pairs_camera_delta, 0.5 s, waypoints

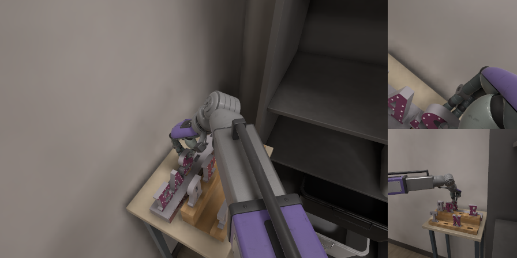R -26 71 699, 8 70 71, -88 -29 38, 11, tips 15 34 121, 23 61 122, 6 60 123, -8 29 64, -17 31 57. Base. Camera 673, -7 -70 -71

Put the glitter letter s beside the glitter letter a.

position x=+1 y=+10 z=+10 grip=-11 thumb thumb_x=+0 thumb_y=+12 thumb_z=-4 index index_x=-1 index_y=-6 index_z=-2 middle middle_x=+0 middle_y=-8 middle_z=-3 ring ring_x=+0 ring_y=+0 ring_z=-1 little little_x=+1 little_y=+0 little_z=+1 | base forward=+0 left=+0 turn_left=+0.0
